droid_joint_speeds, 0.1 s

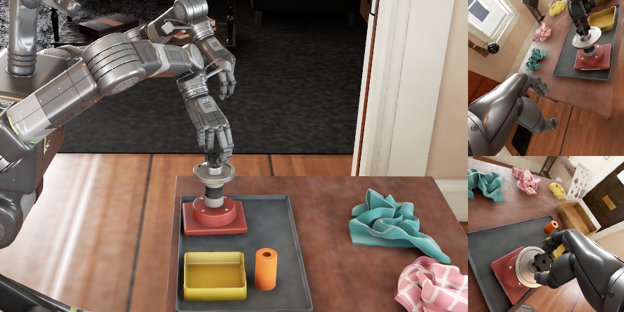R joints 137 7 -116 95 -81 93 -51, 500 -47 196, 1 1 -100, 61 -79 0, 48, tips 15 15 124, 23 79 125, 6 78 125, -10 39 64, -21 39 58. L joints 91 59 -50 110 91 -86 10, 479 234 240, 0 0 -100, -76 64 0, 56, tips 15 -11 124, 24 -82 126, 7 -82 125, -10 -40 66, -21 -39 59. Torso joints 190. Base. Camera 591 -1506 945, -3 89 -46, 100 4 2

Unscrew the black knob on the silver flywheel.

[-0.19, -0.33, -0.11, -0.79, 0.69, 0.60, 1.14, 0.55, -0.004, 0.049, 0.000, 0.000, -0.040, 0.000, 0.000, -0.041, 0.000, 0.000, 0.011, 0.019, 0.000, 0.000, 0.000, 0.01, 0.00, 0.00, 0.01, 0.00, 0.00, 0.01, 0.42, 0.000, 0.000, 0.000, 0.000, 0.000, 0.000, 0.000, 0.000, 0.000, 0.000, 0.000, 0.000, 0.000, 0.000, 0.000, 0.000, 0.000, 0.000, 0.00]
